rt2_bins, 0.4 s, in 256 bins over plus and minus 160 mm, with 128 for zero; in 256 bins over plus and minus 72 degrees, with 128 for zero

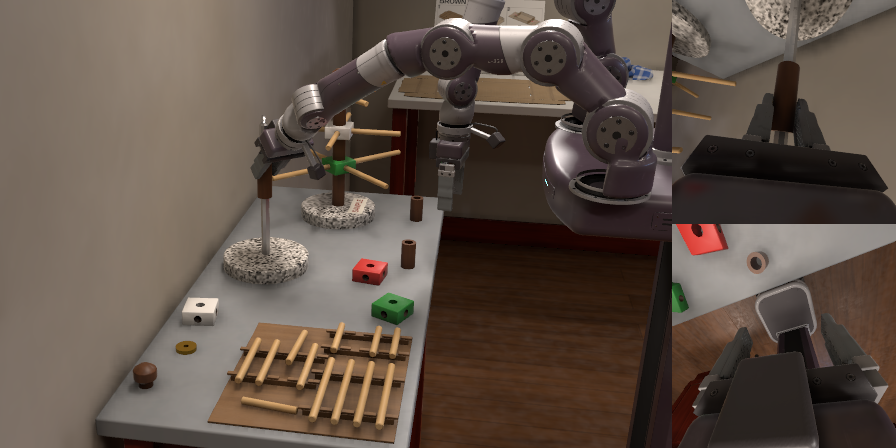R 327 -82 152, 0 0 -100, -15 -99 0, 94. L 691 -2 211, 52 -47 -71, 69 72 2, 29. Base. Camera 282 1586 763, 15 -91 -38, -99 -17 1

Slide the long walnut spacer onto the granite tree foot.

0 128 128 128 128 128 128 0 128 128 63 128 128 128 255 128 128 128
